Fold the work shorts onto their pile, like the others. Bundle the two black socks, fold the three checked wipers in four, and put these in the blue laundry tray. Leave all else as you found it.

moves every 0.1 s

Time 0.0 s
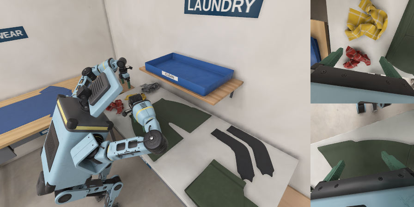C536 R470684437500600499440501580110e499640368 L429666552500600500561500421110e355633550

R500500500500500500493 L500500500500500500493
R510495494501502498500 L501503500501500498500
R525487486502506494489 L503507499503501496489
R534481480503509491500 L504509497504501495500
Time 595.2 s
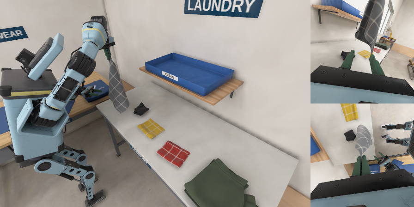C536 R426585494502600506425505434002e416562421 L384657511597503477477500403045e260683540

L522500515500509501500
L525500519500510500500
L523500519500510500500e521455545
L517499514500508501500e518460535
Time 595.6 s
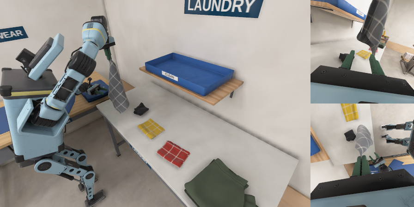C536 R426585494502600505425505434002e416562421 L394657517593503464464500407045e270668558

L511499510500504501500
L507500507500502500500e508477515
L506501506500503500500e507482511
L507500506e508486508
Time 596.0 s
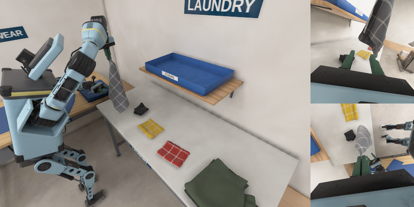C536 R426585494502600506425505434002e416562421 L398657521591504459459500409045e274657566

L508500506500503501500e508496503
L507500506e506508496
L506500504500503500500e504514492
L503499503
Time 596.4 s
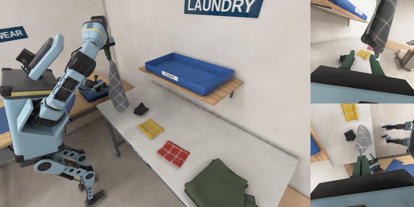C536 R426585494502600506425505434002e416562421 L401657523589504455455500411045e277659565

hold
hold
hold
hold
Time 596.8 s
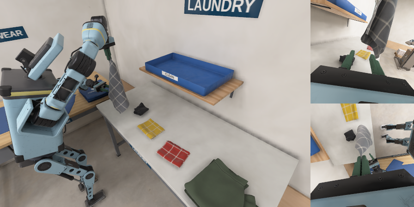C536 R426585494502600506425505434002e416562421 L401657523589504455455500411045e277659564

hold
hold
L511498497502505502496
L522497494504510505493
L526496493504513506500
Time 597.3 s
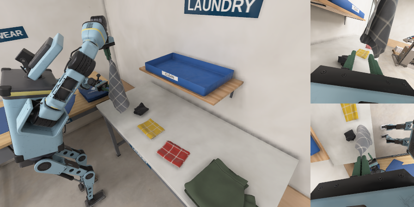C536 R426585494502600506425505434002e416562421 L406656522585509448448501414038e284660564

L525496493505513506497
L525495494505512506500
L524495494505512507497
L524496494505512507500
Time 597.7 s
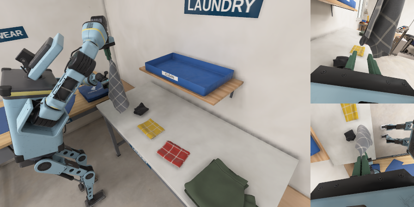C536 R426585494502600506425505434002e416562421 L417654519572520434433501426032e301656563

L523496494505512506500
L514498496503507504500
L504499499501502501500
hold
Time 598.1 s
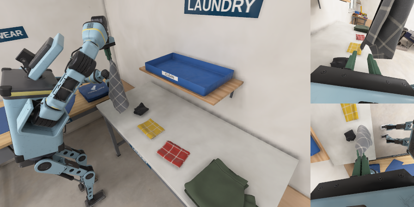C536 R427585494502600506425505434002e416562421 L423653517563527427425500434032e313652561

hold
L501500499
L506502494e505497500
L511503489
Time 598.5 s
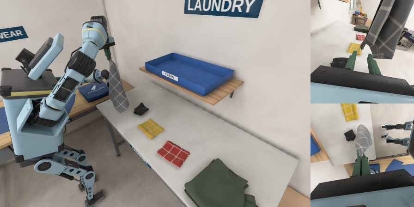C536 R426585494502600506425505434002e416562421 L424653516563527427425500434032e313652561

L513503487
L513503487500500500497
L513503487
L512503488
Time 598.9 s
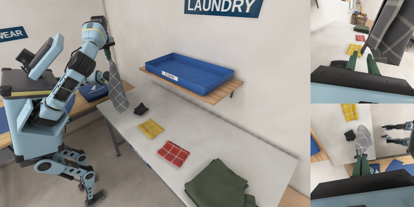C536 R426585494502600506425505434002e416562421 L429655510563527427424500434029e319652557

L508502492
hold
hold
hold
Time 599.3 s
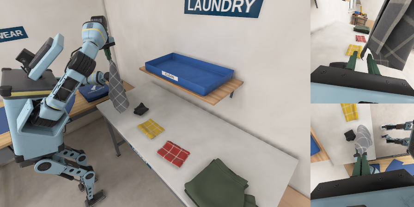C536 R426585494502600506425505434002e416562421 L431655508563527427425500434029e321652556

hold
hold
L500500500500500500471
hold
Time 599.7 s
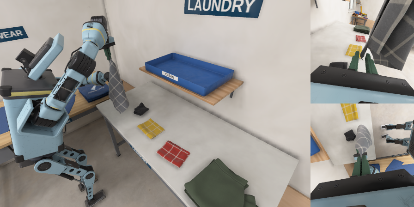C536 R426585494502600506425505434002e416562421 L431655508563527427425500434012e321652556

hold
hold
hold
hold
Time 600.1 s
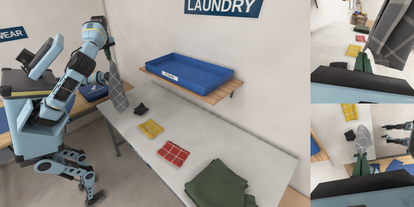C536 R426585494502600506425505434002e416562421 L431655508563527427425500434002e321652556

hold
hold
hold
hold
R500502500500494500500 L494499506502500502500
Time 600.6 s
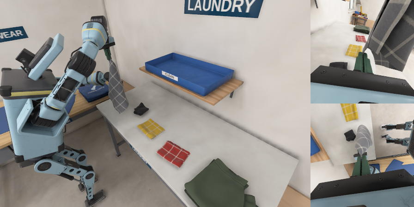C536 R426585494502600506425505434002e416562421 L431655508563527427425500434002e321652556

R500504500499487499500 L488498511504500504500
R500505500499484498500 L485496513505500504500
R500505501499484498500 L485496512505500504500
R500506500499484498500 L486496512505500505500
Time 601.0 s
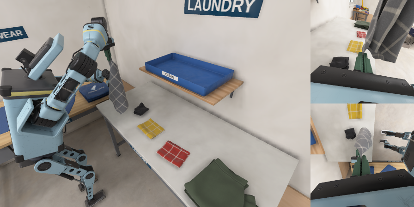C536 R426587494503600505441505420002e417563421 L426654514562536430425500434002e316648561

R500506500499484498500 L487497512505501505500e491484510
R500505500500484499500 L487496512505501504500
R500505500500484499500 L487496511505500504500
R501505500499484498500 L487497510505500505500
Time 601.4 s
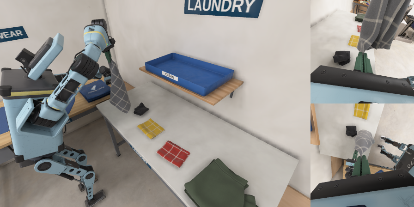C536 R426589494503600505462506408002e419565421 L420652519559545433425500434002e312642565

R501505500499484498500 L488496511505500505500
R500505500499484499500 L488496510505501504500
R501505500499485499500 L488496510505501504500
R501505501499485498500 L489495510504500505500
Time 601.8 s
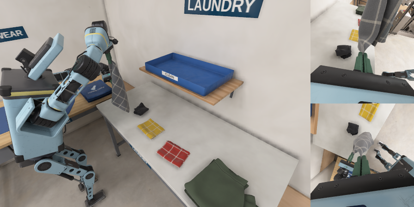C536 R427591494504600504485505401002e421567421 L415650524555554436424500435002e310637568

R500506501499484498500 L489495509505500505500
R500506500500484498500 L489495509505500504500
R501505500500484499500 L489495509505500504500
R501505500499484499500e501501499 L490495509505501504500
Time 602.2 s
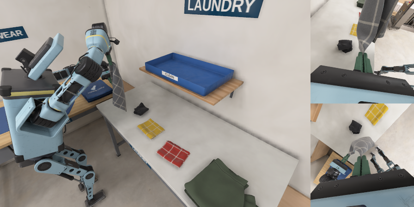C536 R427594494506600505510504401002e422569421 L410648528552562441425500434002e307632570

R500505500499484499500 L490495508505501505500e496486504
R500505500499484499500 L490495508504500505500
R501505501499484499500 L490494508505500504500
R501506501499484499500 L490496508505501504500
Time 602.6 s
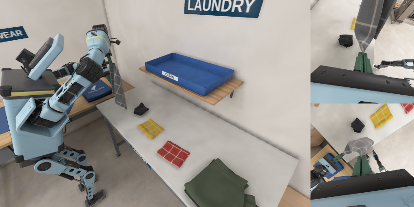C536 R427596494506600504534502406002e423570421 L405646531547569445424500435002e306627571

R501506501500484499500 L491495508505501504500
R501505500500485499500 L491494508505500504500
R500505500499485499500e500499498 L491494507505500505500
R500506501499484498500e499497497 L491494506505501505500
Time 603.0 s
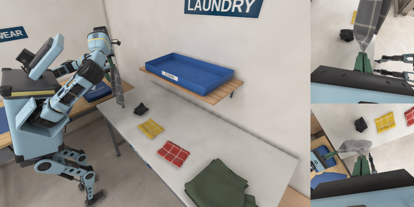C536 R428598494506600505553501415002e424571420 L402644535543575450424500435002e305623572

R500505501499484498500e500499498 L491494506505501504500
R501505501500484499500e503503498 L492494507505500504500
R501506501500485499500e504505499 L493495506504500504500
R501503500500491499500e502502500 L496496503
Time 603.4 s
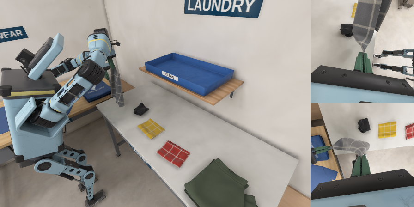C536 R428601495507600506574499432002e425572419 L398641538537582456424500435002e305619572

L498499501501500501500
hold
hold
R500506499499493500500 L496497503502501502500
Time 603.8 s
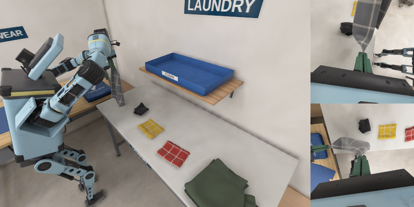C536 R428601495507600506575499434002e425572419 L397640538537582457424500435002e305618572

R499511499498486499500 L491494506504501504500
R499512499499483499500 L489493507505501504500
R499512499499483498500 L489493508505500504500
R499513499499484498500 L489494507505500504500
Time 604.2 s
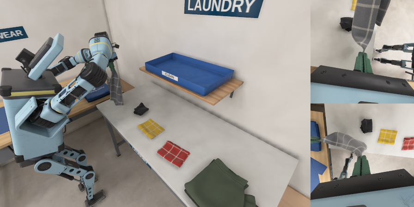C536 R427607494507600505588496454002e428575418 L393638541532587462423500436002e304615572

R498512499499484499500 L490494507505501505500
R498512499499483499500 L490495506505501505500
R499513499499483499500 L490496506505501504500
R499514498499484499500 L489496506505501504500
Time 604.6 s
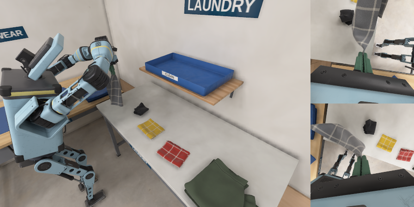C536 R427612494508600506597494477002e430578417 L389635544525592469423500437002e303611572

R498514498499484498500 L490496506505500505500
R498513499499484498500 L490497505506500504500
R498513499499484499500e503504497 L490498505506501504500
R498513498499483499500 L490498505507500504500
